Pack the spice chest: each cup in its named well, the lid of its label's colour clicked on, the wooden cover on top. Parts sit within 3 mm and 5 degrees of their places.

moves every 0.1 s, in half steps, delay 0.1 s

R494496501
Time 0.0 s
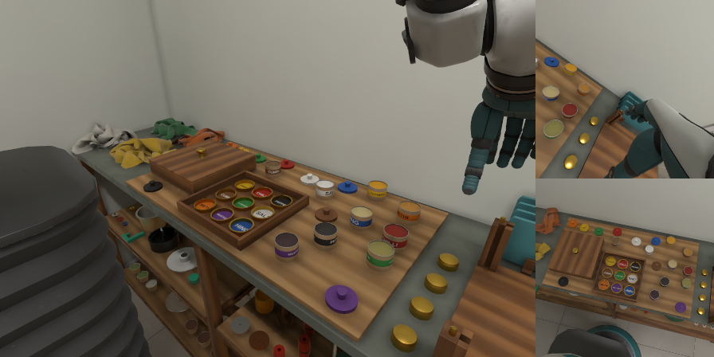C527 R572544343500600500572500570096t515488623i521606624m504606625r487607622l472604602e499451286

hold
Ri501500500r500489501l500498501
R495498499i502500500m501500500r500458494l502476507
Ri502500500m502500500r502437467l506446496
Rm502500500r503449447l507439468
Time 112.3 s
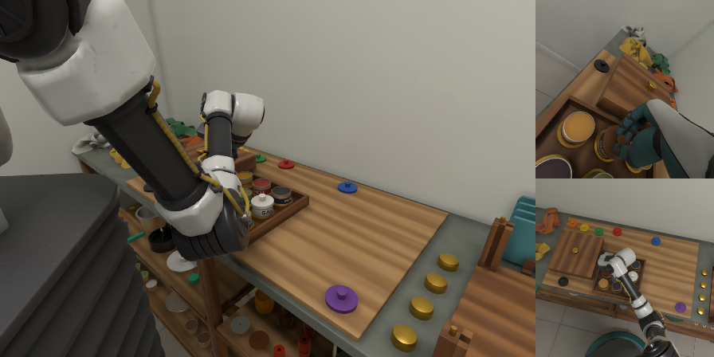C527 R468590437500600500437500578009t516532625i524557625m506555626r489543556l478542551e476564344

R499504498t500499500i500501500m500501500
Rt500497500i500503500m500503500
Rt500495500i500505500m500505500
R496494498t500488499i500514500m500515499r500498504l501498502
R495482499500498500500t500493500i500512500m500515499r500499504l501498505
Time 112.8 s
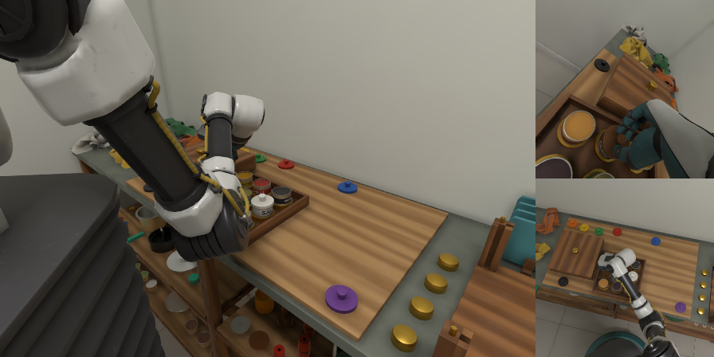C527 R467591436500600500437500578023t516526625i524564625m506562626r490543556l478541551e476564344

R488470503500496500500t500497500i500507500m500510500r500498507l500499504
R467472510500488500500m500502500r500500504l500499503
R441482518500478500500r500500503l500500502
R423490523500472500500i500499500r500500502
R415492528500470500500r500500502l501500502
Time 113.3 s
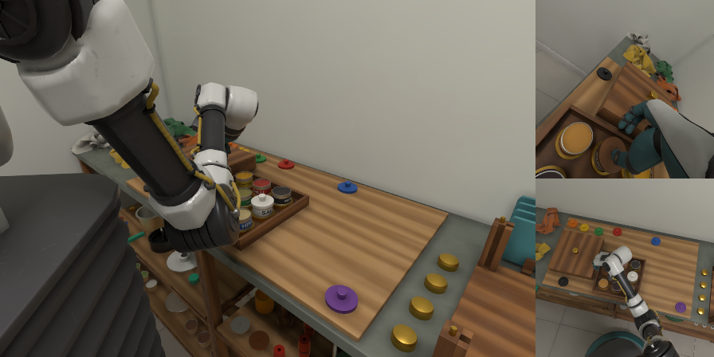C527 R459586439500600500428500570034t516522625i524571625m506571625r490541563l478539557e467562352

R412494528500468500500r500500502
R414496527500466500500l500500502
R414496527502466499500r500499501l500500502
R414496527502468499500r500499501
R411500526500468500500
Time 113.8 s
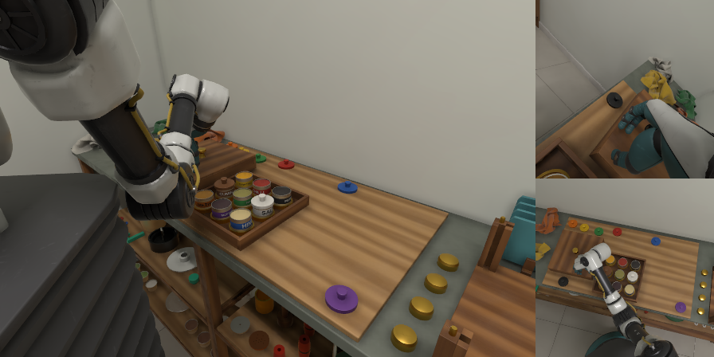C527 R434586448500600500410500543034t516522625i524571625m506571625r490540566l478539560e448555365

R411504526500468500500
R414510527500468500500
R416516526501468502500
R431526521501474502500
R448532514502482499500
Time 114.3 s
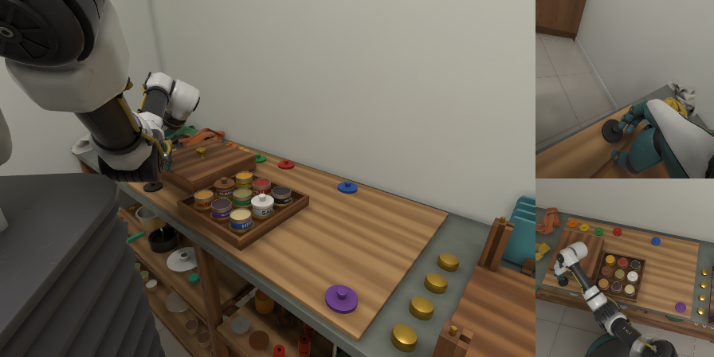C527 R414589455500600500401500517034t516522625i524571625m506571625r490540566l478539560e437542377

R469532506502490499500
R487524501
R496512498
hold
R499498498500498500500
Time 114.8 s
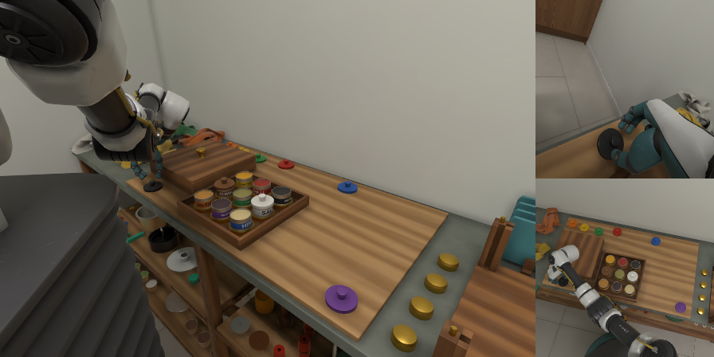C527 R408596457500600500401500511034t516522625i524571625m506571625r490540566l478539560e436539379

hold
R499496498500500500500
hold
hold
R498510497t499506500i500495500m500495500
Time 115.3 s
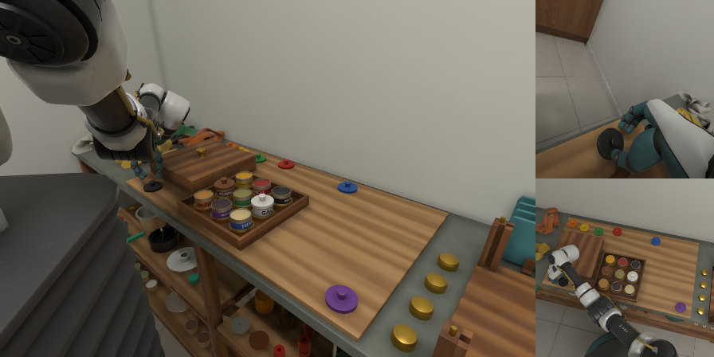C527 R408596457500600500401500510034t516522625i524571625m506571625r490540566l478539560e436539379

R498522497
R499524498t500506500i500494500m500495500
R499518498t500506500i500494500m500495500
R499512498t500505500i500494500m500495500
R499504498t500506500i500494500m500495500
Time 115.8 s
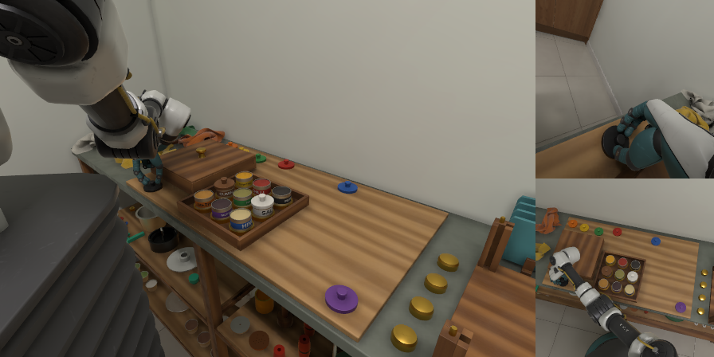C527 R408602457500600500401500510018t515530625i524563626m506564625r490540566l478539560e437538380

Rt500506500i499494500m500495500
Rt500507500i499499500m501495500
Rt500502499m501497500
Rt500508497i499494498m500498498l501500499
Rt501513495i499491497m499495497r500500497l501500497
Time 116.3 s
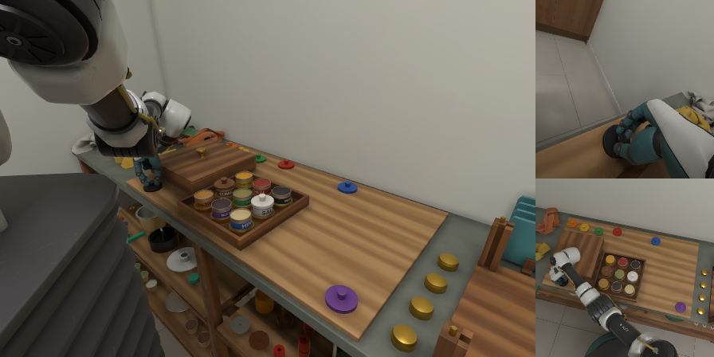C527 R408602457500600500401500510012t515533625i524560626m507560626r490540566l478539560e437537381

Rt501518494i499490497m499493496
Rt501515495i499492497m500494497r500500497
R498498497t502515495i498491497r500500497l501500497
R498496497t503516495
R498480497t502514496r500500497
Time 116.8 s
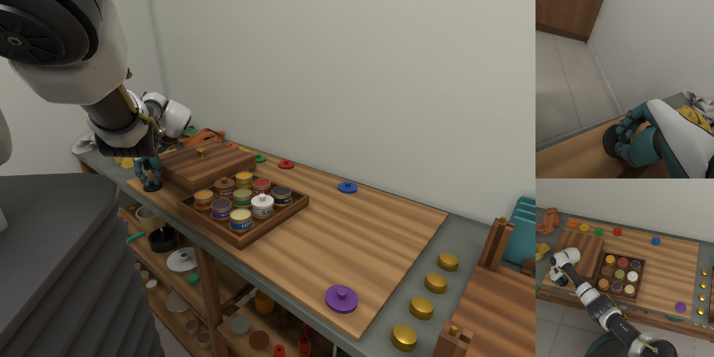C527 R408602457500600500401500510010t514535625i525559626m506559625r490540562l479539556e437538380

R497458499t502512497i498493498m500496499r500501497l500500498
R497432499l500500498
R502418496r500501497l500501498
R529426486500504500500m499495498l500501498
R562442476500508500500t502513496i498491497m499494497r500501498
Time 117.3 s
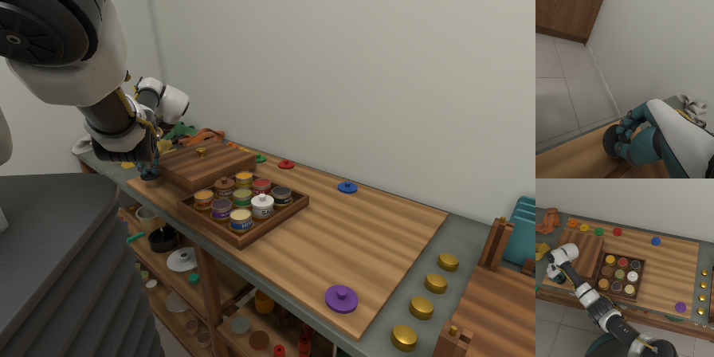C527 R411586456500600500401500511010t515535625i524560626m506560626r490541557l479540552e436541378

R590466469500510500500t502514495l500501499
R603482466500510500500t502516495i498490497m500493497r500501499
R606494464497512499500r499502499l500501499
R604494463497512499500
R604496463500512500500
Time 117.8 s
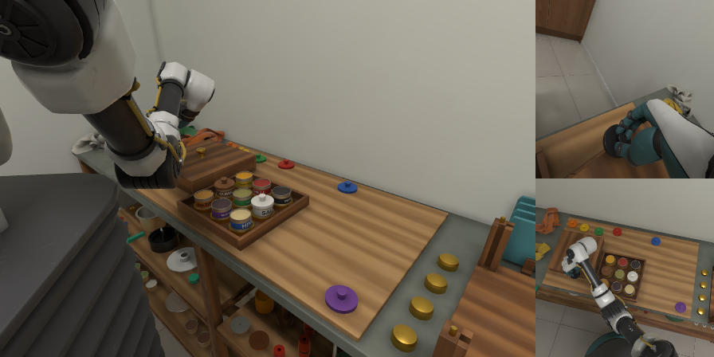C527 R434581448500600500402500520010t515535625i524559626m506559625r490543556l478541551e453552369

R604498463500512500500t502514496i498491497m500495498
R604498463500512500500t502512496i499492497m500496498
R605496465500512500500
R605498465498512501500t502512496
R605498465498512501500
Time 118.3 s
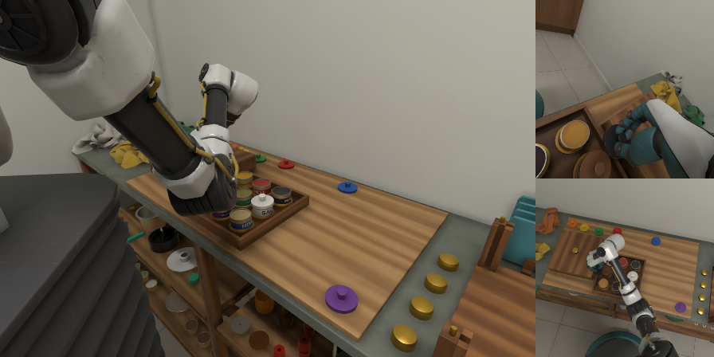C527 R465581438500600500405500532010t515534625i525559626m506559625r490543556l478542551e480556358

R604496463500512500500
R604496463499512498500
R602498464500512500500
R602500464500512500500
R589502470500512500500
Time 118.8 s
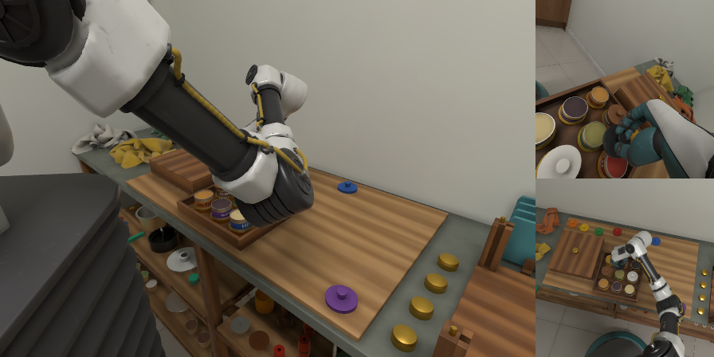C527 R491582429500600500409500542010t515534625i525559626m506559625r490543556l478542551e507547343

R573502474500510500500
R549504481500506500500
R532506488
R513502495
hold
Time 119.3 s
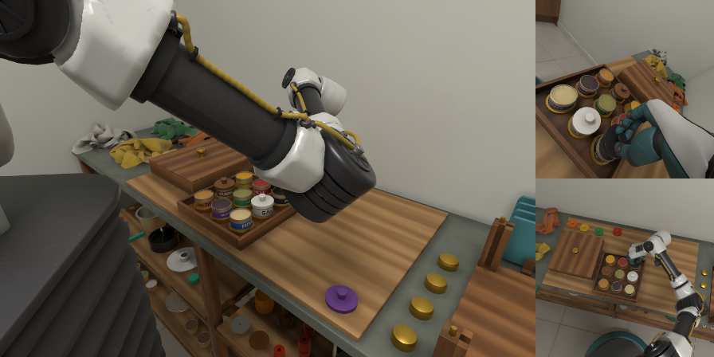C527 R506583424500600500412500547010t515534625i525559626m506559625r490543556l478542551e517540337

R497498499
hold
hold
hold
R499512498
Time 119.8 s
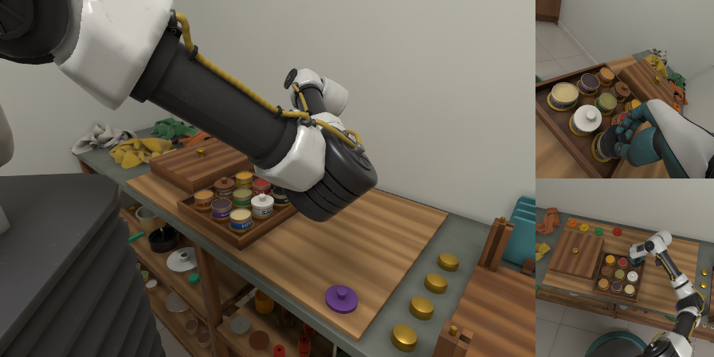C527 R506584424500600500412500547010t515534625i525559626m506559625r490543556l478542551e516540337

R500526500
R498528501
R498520501t503512497
R497516499
R497516499
